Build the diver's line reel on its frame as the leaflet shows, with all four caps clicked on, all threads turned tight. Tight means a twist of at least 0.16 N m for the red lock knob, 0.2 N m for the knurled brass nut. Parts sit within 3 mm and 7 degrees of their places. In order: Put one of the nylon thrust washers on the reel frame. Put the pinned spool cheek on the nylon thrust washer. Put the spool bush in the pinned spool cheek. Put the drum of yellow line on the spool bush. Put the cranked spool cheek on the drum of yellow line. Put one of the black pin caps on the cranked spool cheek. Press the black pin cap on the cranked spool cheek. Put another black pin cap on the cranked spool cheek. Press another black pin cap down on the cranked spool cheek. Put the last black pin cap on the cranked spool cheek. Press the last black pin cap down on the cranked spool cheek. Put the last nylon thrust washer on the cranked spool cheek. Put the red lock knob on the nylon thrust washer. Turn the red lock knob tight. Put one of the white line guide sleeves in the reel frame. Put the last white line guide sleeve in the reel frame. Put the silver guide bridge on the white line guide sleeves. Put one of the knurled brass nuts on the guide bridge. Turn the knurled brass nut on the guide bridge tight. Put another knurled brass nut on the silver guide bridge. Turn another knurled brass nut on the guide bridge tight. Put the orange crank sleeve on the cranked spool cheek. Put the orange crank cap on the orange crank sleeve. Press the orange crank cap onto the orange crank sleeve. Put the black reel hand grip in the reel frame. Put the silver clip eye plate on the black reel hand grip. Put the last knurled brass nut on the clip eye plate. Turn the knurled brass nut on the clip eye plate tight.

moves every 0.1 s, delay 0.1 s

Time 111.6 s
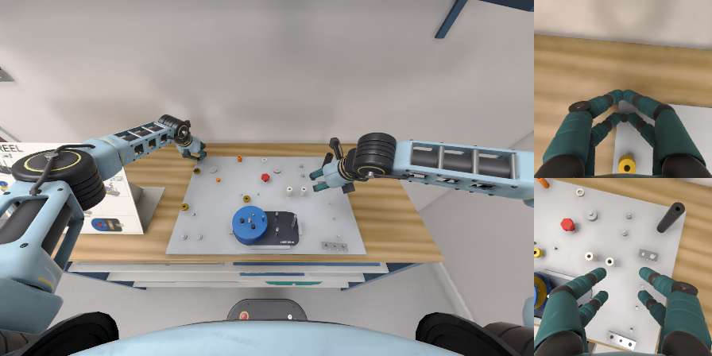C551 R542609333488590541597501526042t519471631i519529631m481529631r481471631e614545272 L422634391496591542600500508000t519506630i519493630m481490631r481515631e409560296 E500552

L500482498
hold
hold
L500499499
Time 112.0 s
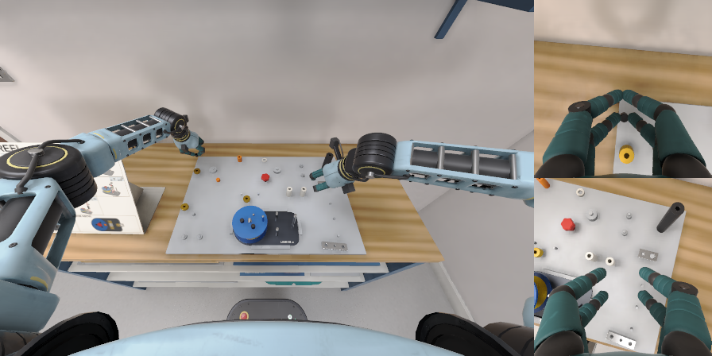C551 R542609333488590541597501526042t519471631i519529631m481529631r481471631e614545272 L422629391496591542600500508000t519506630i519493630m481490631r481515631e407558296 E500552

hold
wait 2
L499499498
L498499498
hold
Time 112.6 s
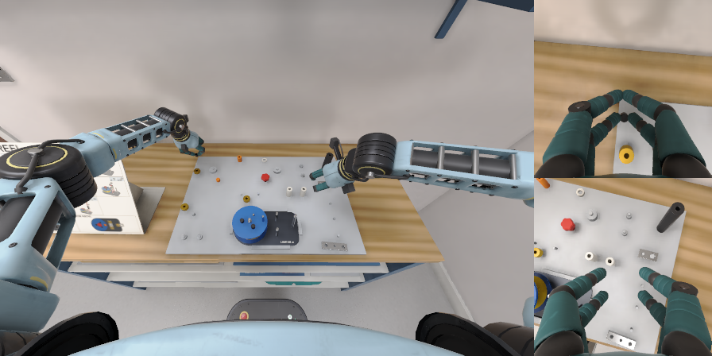C551 R542609333488590541597501526042t519471631i519529631m481529631r481471631e614545272 L422629391496591542600500508000t519506630i519493630m481490631r481515631e407558296 E500552

hold
hold
L509497489501503500500
L519496478501507500500
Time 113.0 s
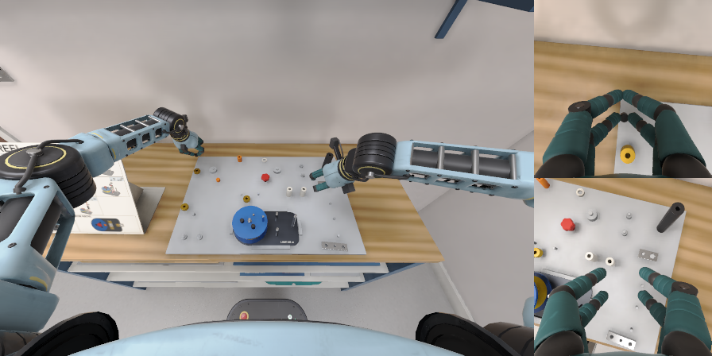C551 R542609333488590541597501526042t519471631i519529631m481529631r481471631e614545272 L422629391496591542600500508000t519506630i519493630m481490631r481515631e406558295 E500552

L533493462500512500500
L544491451500516500500
L553490442499520499500
L557489438499522499500
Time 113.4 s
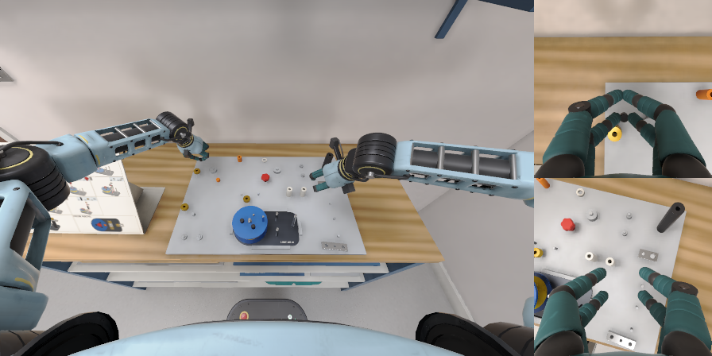C551 R542609333488590541597501526042t519471631i519529631m481529631r481471631e614545272 L434627378502590543600501493000t519506630i519493630m481490631r481515631e396553289 E500552

L558489436499522499500e485490488
Re499499501 L558489435499522499500e491490492
L558489435499522499500
L559489435498523499500
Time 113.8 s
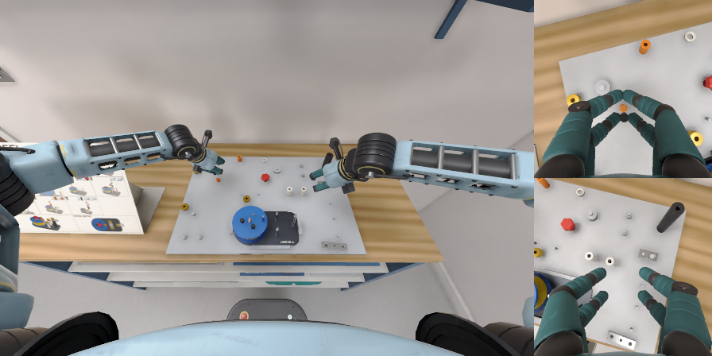C551 R542609333488590541597501526042t519471631i519529631m481529631r481471631e614545272 L455622356514590541594500467000t519506630i519493630m481490631r481515631e391550285 E500551

L559489435498523500500
L558490436499523500500
L556492438499521499500
L551494442499520499500e519498515
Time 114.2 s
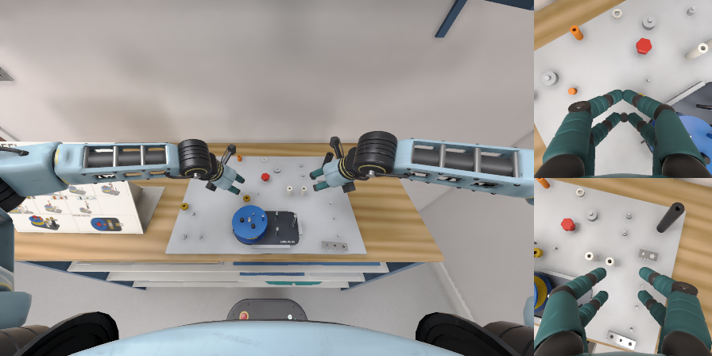C551 R542608333488590541597501526042t519471631i519529631m481529631r481471631e614544273 L473619336523590536584500445000t519506630i519493630m481490631r481515631e393548286 E500552

L540500454499516499500e518499514
L527506468499511500500
L514507483499506500500
L506504492
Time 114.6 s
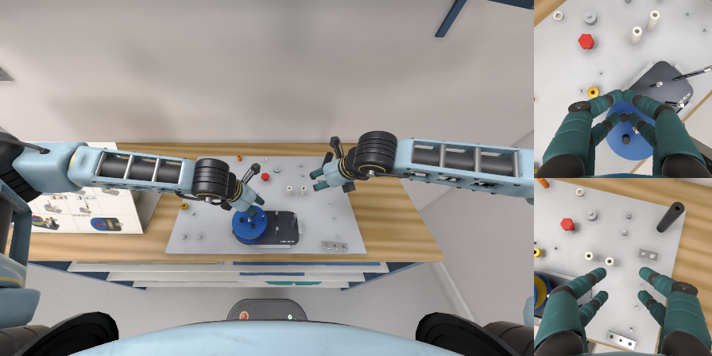C551 R542608333488590541597501526042t519471631i519529631m481529631r481471631e613544273 L488618319530590531571500430000t519506630i519493630m481490631r481515631e398548291 E500552

hold
hold
hold
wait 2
L499500500
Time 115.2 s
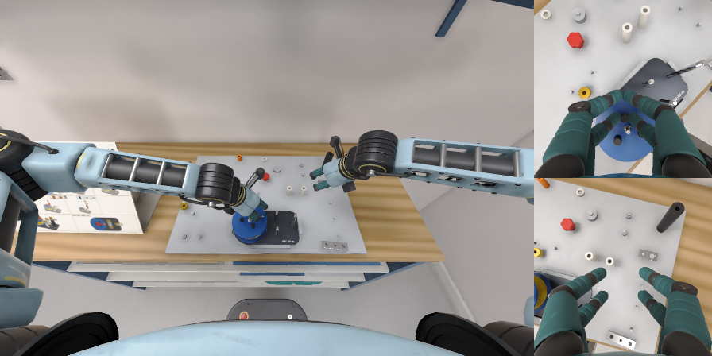C551 R542608333488590541597501526042t519471631i519529631m481529631r481471631e613544273 L490619317531590529569499428000t519506630i519493630m481490631r481515631e400548292 E500552

hold
hold
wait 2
L499500500500500499500
L499501500
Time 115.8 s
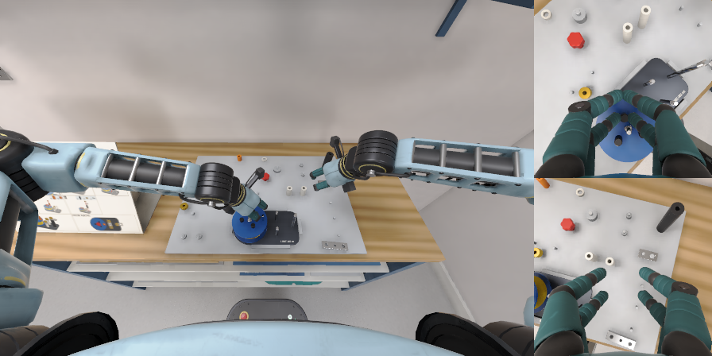C551 R542608333488590541597501526042t519471631i519529631m481529631r481471631e613544272 L489619318531590529569499428000t519506630i519493630m481490631r481515631e399548292 E500552

L499503499
L499505499
L499506499
L500505499
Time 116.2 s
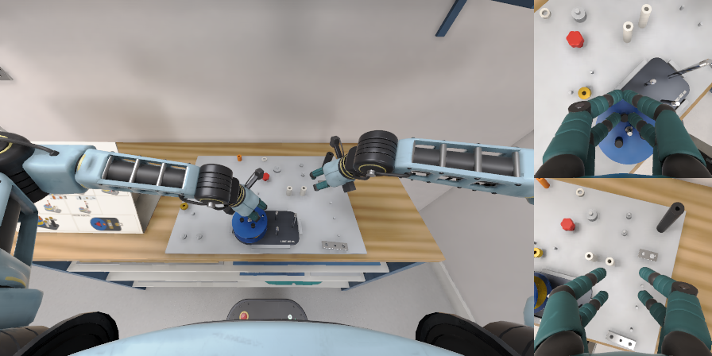C551 R542608333488590541597501526042t519471631i519529631m481529631r481471631e614544273 L489620318532590529569499428000t519506630i519493630m481490631r481515631e399549292 E500552

hold
hold
L499500499
hold
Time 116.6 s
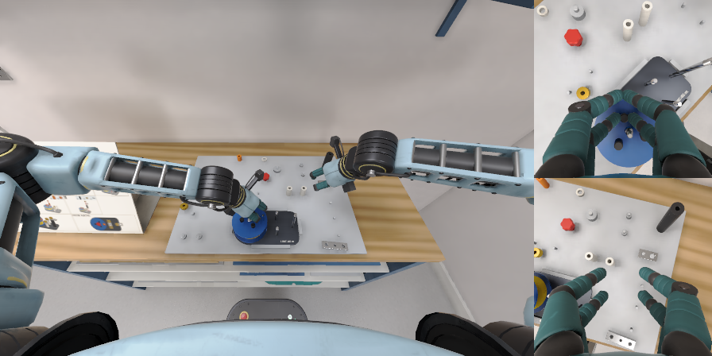C551 R542608333488590541597501526042t519471631i519529631m481529631r481471631e613544273 L489622318532590529569499428000t519506630i519493630m481490631r481515631e399550292 E500552

hold
hold
Lt500499500
Lt500503500i500499500m500502499r500497499
Lt500507501i500494501m500497500r500500499
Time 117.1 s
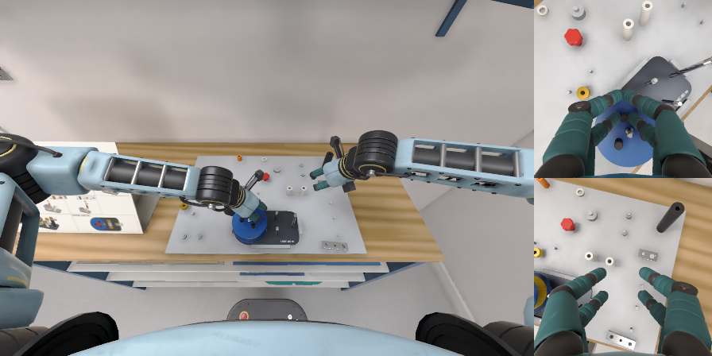C551 R542608333488590541597501526042t519471631i519529631m481529631r481471631e613544273 L489622318532590529569499428000t519506630i519493630m481490631r481515631e399550292 E500552

Lt500509501i500491501m500495500r500501500
Lm500495500r500501500
Lt500504500
hold
